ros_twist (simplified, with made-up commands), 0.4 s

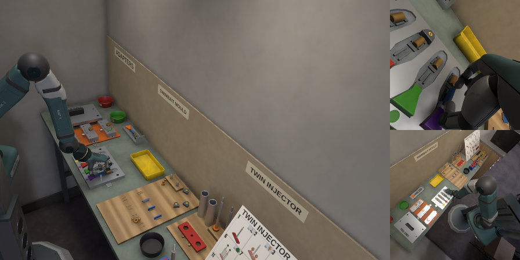R 159 -417 28, -14 -10 -99, 41 -91 3, 17, tips 18 25 107, 17 68 108, 6 45 64. Base. Camera -960 -530 1069, 80 -22 -57, -18 -98 12

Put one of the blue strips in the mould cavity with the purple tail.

twist: {linear: {x: 0.004, y: -0.001, z: -0.005}, angular: {x: 0.00, y: 0.00, z: 0.03}}
gripper: {position: 0.002}
thumb: {thumb_x: 0.000, thumb_y: 0.000, thumb_z: 0.000}
index: {index_x: 0.000, index_y: 0.000, index_z: 0.000}
middle: {middle_x: 0.000, middle_y: 0.000, middle_z: 0.000}
cmd_vel: {linear: {x: 0.000, y: 0.000}, angular: {z: 0.000}}
